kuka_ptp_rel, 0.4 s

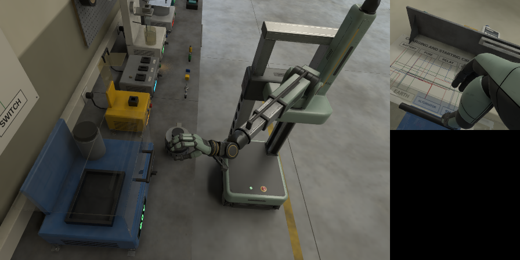R joints 43 85 103 98 -136 -42 135, 569 -613 1193, 32 -92 -21, 0 -22 98, 50, tips 15 14 124, 21 79 125, 4 80 125, -13 79 122. Torso joints 667. Camera 1063 -581 1922, -64 4 -77, -4 100 8

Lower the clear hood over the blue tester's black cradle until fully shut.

PTP_REL {A1 -0.87, A2 1.43, A3 -8.7, A4 -8.7, A5 1.88, A6 0.39, A7 -2.44}
GRIP(60.7)
SET_thumb({thumb_x 0.0, thumb_y -1.6, thumb_z 0.2})
SET_index({index_x 0.0, index_y 2.4, index_z 0.3})
SET_middle({middle_x 0.1, middle_y 1.8, middle_z -0.2})
SET_ring({ring_x 0.2, ring_y 2.3, ring_z -0.1})
